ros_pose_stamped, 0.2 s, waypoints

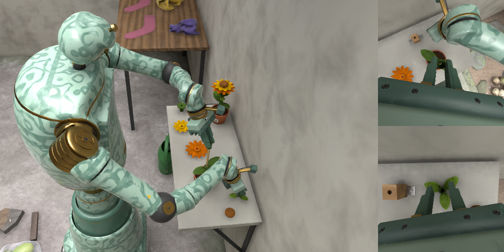R 606 -130 44, 43 10 -90, 23 -97 0, 31. L 465 -69 268, 35 -26 -90, -59 -80 0, 17. Base. Camera 277 -825 1131, 10 70 -71, 99 -10 5
right_pose: {position: {x: 0.6056, y: -0.1302, z: 0.0439}, orientation: {x: -0.968, y: -0.112, z: -0.223, w: 0.027}}
right_gripper: {position: 0.0307}
left_pose: {position: {x: 0.4651, y: -0.0690, z: 0.2684}, orientation: {x: 0.926, y: -0.305, z: 0.210, w: 0.071}}
left_gripper: {position: 0.0170}
base: {forward: 0.0000, left: 0.0000, turn_left: 0.000}

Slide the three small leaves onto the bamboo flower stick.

right_pose: {position: {x: 0.6060, y: -0.1304, z: 0.0337}, orientation: {x: -0.968, y: -0.113, z: -0.223, w: 0.027}}
right_gripper: {position: 0.0218}
left_pose: {position: {x: 0.4665, y: -0.0690, z: 0.2635}, orientation: {x: 0.926, y: -0.304, z: 0.212, w: 0.072}}
left_gripper: {position: 0.0105}
base: {forward: 0.0002, left: -0.0001, turn_left: 0.000}
